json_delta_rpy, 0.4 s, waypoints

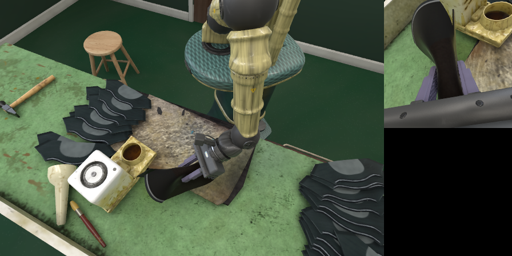R 339 395 118, 77 -4 -64, -5 -100 0, 33. Camera 406 645 758, -19 -52 -84, -94 34 0

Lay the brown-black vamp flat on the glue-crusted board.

{"arm": {"position": {"x": -66.3, "y": -64.9, "z": 2.1}, "rotation": {"roll": 0.0, "pitch": 1.0, "yaw": 3.1}, "grip": 0.29}}
